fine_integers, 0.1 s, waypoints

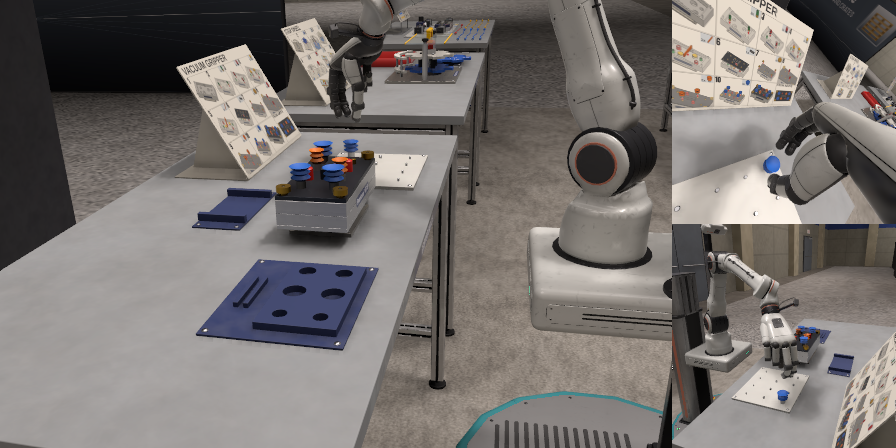R 612 -375 124, -1 1 -100, 65 -76 -1, 46, tips 21 33 177, 34 100 178, 9 100 178, -14 57 94, -30 55 84. Base. Camera 251 1203 468, 23 -90 -37, -97 -23 -4
61180,-37472,12376,-29360,-10771,66,4606,2122,3264,17667,3360,9974,17806,909,10028,17820,-1424,5709,9390,-3011,5536,8434,0,0,0

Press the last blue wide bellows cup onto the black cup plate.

61405,-40620,7116,-29450,-10852,18,4557,2134,3242,17669,3357,9959,17802,906,10030,17816,-1429,5722,9340,-2974,5538,8412,33,-15,-4
